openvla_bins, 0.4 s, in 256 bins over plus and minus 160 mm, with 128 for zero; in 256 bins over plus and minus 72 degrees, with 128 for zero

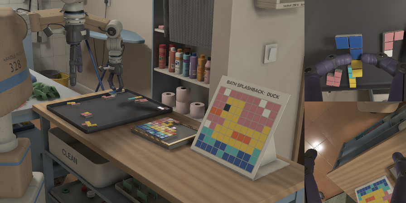R -219 -79 1274, -2 95 31, -3 -31 95, 126, tips 0 -74 146, 0 74 147. L -175 -47 2119, 0 95 32, -58 -26 77, 13, tips 0 17 130, 0 -13 130. Base. Camera 688, 1 -95 -32

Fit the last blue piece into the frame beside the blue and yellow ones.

128 128 128 128 128 128 255 128 128 128 128 128 128 159 145 55 128 130 129 0 128 128 128 128 128 128 128 128 128
